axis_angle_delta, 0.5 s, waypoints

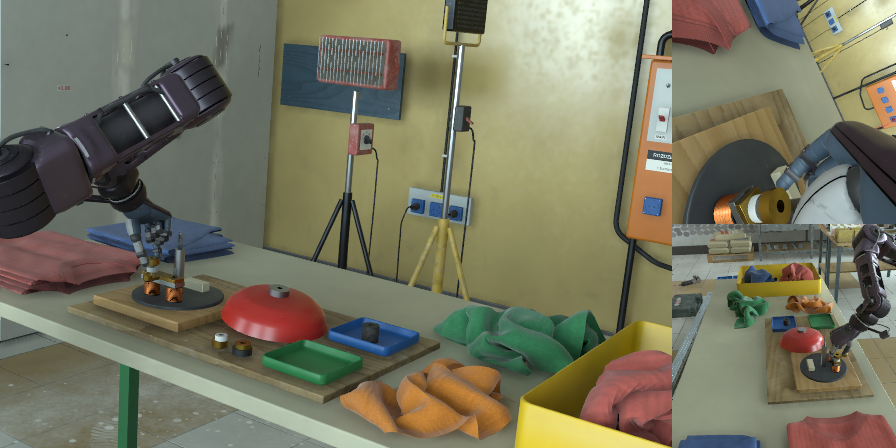R 500 6 105, 6 -26 -96, 97 24 -1, 19, tips 12 17 104, 13 60 106, 6 38 53, -9 36 47, -18 35 43. Base. Camera -644 -1062 505, 84 51 -20, 53 -84 7

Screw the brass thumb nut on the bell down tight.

position: -0.1 -0.2 -0.1; rotation: 0.01 0.01 1.00 53.9; gripper: 1.8; thumb: 0.0 0.1 0.0; index: 0.0 0.0 0.0; middle: -0.1 -0.1 0.8; ring: 0.0 -0.2 0.6; little: 0.0 -0.2 0.4
base: 0.0 0.0 0.0
